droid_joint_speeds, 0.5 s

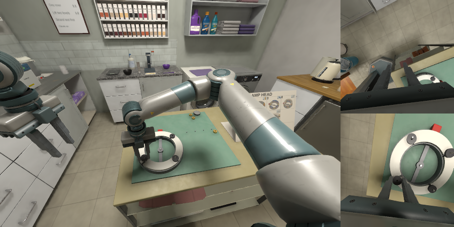R joints 98 14 -101 114 -86 79 99, 478 21 922, 0 0 -100, 0 -100 0, 33. L joints 116 55 -95 123 -69 95 -41, 471 274 1090, 0 0 -100, 94 -34 0, 44. Torso joints 676. Base. Camera 140 -20 1416, 78 -21 -60, -26 -97 0

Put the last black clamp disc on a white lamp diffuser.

[0.00, 0.01, 0.00, 0.01, -0.01, 0.00, 0.00, 0.82, 0.00, 0.00, 0.00, 0.00, 0.00, 0.00, 0.00, 0.66, 0.000, 0.000, 0.000, 0.000]
